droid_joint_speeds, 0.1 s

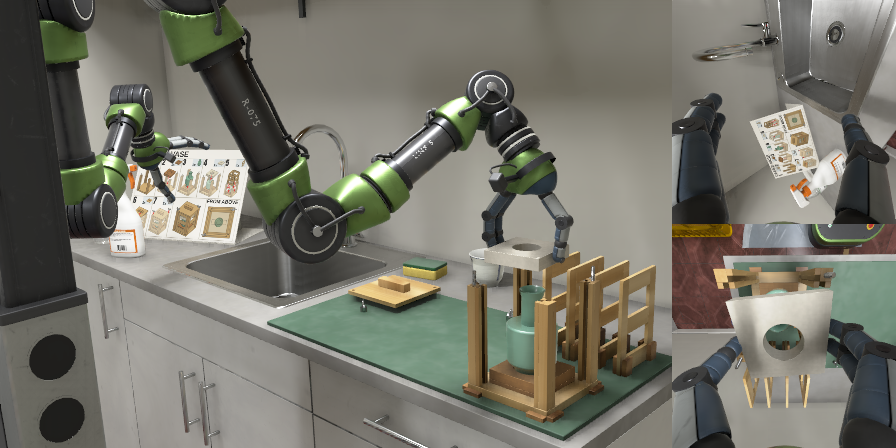R joints 20 16 107 -36 -101 -129, 506 -445 243, 0 0 -100, -8 100 0, 88, tips 0 -53 145, 12 52 147, -12 52 147. L joints 42 -3 130 0 -107 -42, 461 479 292, 82 16 -54, -57 18 -80, 126, tips 0 75 145, 12 -74 147, -12 -74 147. Torso joints 835. Base. Camera -443 -1083 559, 64 73 -23, 74 -67 -5

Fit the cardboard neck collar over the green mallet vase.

[0.03, -0.01, -0.08, 0.02, 0.09, 0.03, 0.42, 0.000, 0.000, 0.000, 0.000, 0.010, 0.000, 0.000, 0.010, 0.000, 0.00, 0.00, 0.00, 0.00, 0.00, 0.00, 0.00, 0.000, 0.000, 0.000, 0.000, 0.000, 0.000, 0.000, 0.000, 0.000, 0.000, 0.000, 0.000, 0.00]
